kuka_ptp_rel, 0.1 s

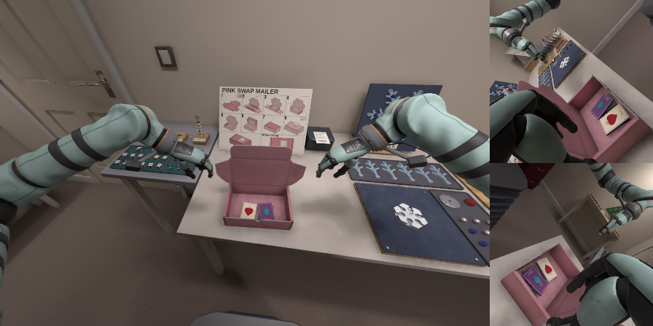R joints 65 65 -36 99 143 -94 -27, 491 -181 205, 6 9 -99, -15 98 8, 22, tips 13 17 105, 13 65 105, 5 36 62. L joints 61 71 -37 112 130 -77 -16, 467 166 195, 7 -9 -99, -7 99 -10, 24, tips 13 -12 105, 13 -60 105, 5 -37 62. Torso joints 199. Base. Camera 176 9 542, 71 8 -70, 10 -99 -2

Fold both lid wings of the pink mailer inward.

R: PTP_REL {A1 0.46, A2 -1.21, A3 0.00, A4 -1.73, A5 1.64, A6 -1.94, A7 -2.46}
R: GRIP(17.5)
R: SET_thumb({thumb_x 0.0, thumb_y 2.0, thumb_z -0.9})
R: SET_index({index_x 0.5, index_y -2.8, index_z -0.9})
L: PTP_REL {A1 0.67, A2 -1.46, A3 0.06, A4 -2.64, A5 3.01, A6 -3.12, A7 -4.03}
L: GRIP(15.4)
L: SET_thumb({thumb_x 0.0, thumb_y 0.9, thumb_z 0.0})
L: SET_index({index_x 0.0, index_y 1.7, index_z 0.0})
